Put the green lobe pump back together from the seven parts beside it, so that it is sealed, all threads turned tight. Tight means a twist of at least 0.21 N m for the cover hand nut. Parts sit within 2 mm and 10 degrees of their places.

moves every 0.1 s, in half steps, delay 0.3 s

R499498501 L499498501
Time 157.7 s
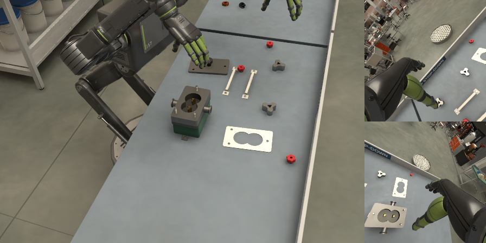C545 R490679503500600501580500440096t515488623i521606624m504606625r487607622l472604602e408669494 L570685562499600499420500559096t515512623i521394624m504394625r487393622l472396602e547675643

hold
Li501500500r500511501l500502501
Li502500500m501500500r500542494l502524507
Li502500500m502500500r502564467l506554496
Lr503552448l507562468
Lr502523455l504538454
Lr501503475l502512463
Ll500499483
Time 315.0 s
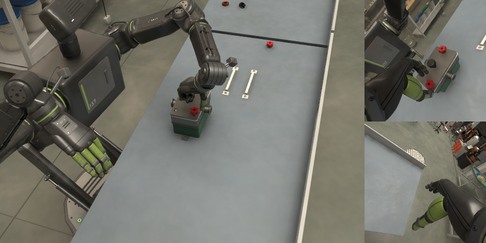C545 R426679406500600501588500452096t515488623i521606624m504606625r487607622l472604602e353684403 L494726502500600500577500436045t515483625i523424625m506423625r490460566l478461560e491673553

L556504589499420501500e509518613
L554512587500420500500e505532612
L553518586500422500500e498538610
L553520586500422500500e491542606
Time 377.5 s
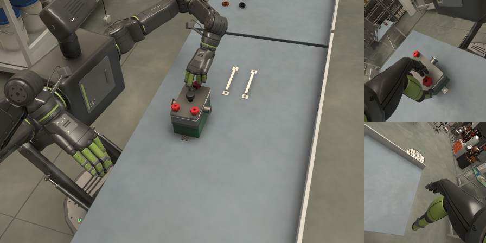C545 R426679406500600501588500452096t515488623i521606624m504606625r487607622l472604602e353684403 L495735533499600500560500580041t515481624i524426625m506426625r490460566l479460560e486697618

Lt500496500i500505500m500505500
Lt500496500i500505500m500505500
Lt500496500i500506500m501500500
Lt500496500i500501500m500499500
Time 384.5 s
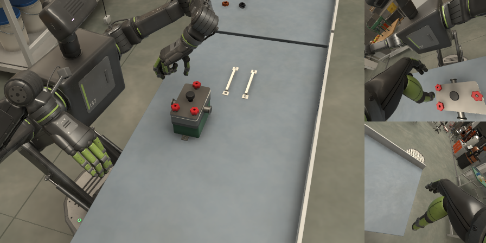C545 R426679406500600501588500452096t515488623i521606624m504606625r487607622l472604602e353684403 L477702508500600500600500503060t515491624i524416626m506415625r490459566l478461560e494675575

done
